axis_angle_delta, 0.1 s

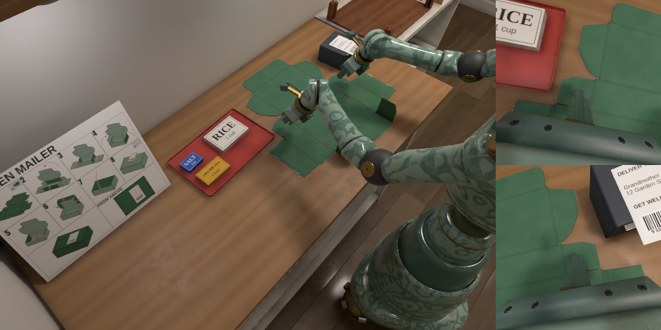R 633 -141 44, 47 2 -88, 2 -100 -1, 0. L 627 171 46, 47 2 -88, 2 -100 0, 0. Base. Camera 99 878 989, 42 -41 -81, -71 -71 0

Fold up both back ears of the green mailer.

right position: 0.0 0.0 -1.9; rotation: 0.82 -0.48 0.30 0.1; gripper: 0.0
left position: -0.1 -0.1 -2.0; gripper: 0.0
base: 0.0 0.0 0.0
